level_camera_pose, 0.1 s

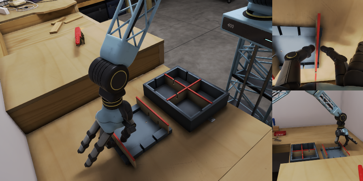R -129 551 383, -8 99 -6, -82 -10 -57, 17, tips 0 -21 176, 30 125 157, 0 19 178, -30 125 157. Camera 614, -8 65 76, 99 12 0
R468638346492599494418490443017t500500500i500500500m500500500r500500500

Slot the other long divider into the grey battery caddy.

R468638346492599494418490443009t500505500i500500499m500495500r500500499
